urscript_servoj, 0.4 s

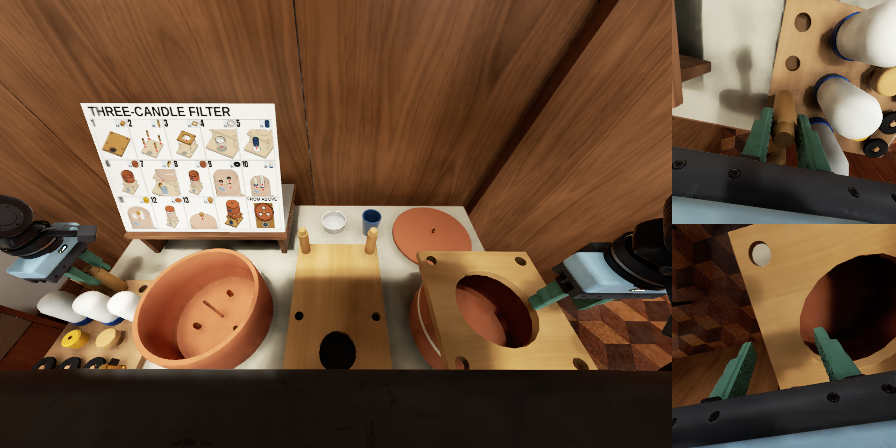R joints 104 90 -80 138 -90 91 -132, 314 -378 181, 0 -1 -100, 1 100 -1, 65. L joints 98 85 -88 96 87 -75 -79, 412 550 85, 1 -1 -100, -100 1 -1, 26. Torso joints 432. Base. Head 0 51. Camera 177 0 557, 63 0 -78, 0 -100 0
servoj([1.8153, 1.5713, -1.3890, 2.4080, -1.5651, 1.5823, -2.2965]) # right
rq_move(105) # right
servoj([1.7035, 1.4856, -1.5426, 1.6817, 1.5207, -1.3081, -1.3759]) # left
rq_move(195) # left
set_torso([0.432])
set_base([0.000, 0.000, 0.0000])
set_head([0.0015, 0.8876])

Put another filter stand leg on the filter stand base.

servoj([1.7735, 1.5090, -1.4452, 1.8434, 1.5357, -1.4771, -1.2429]) # left
rq_move(221) # left
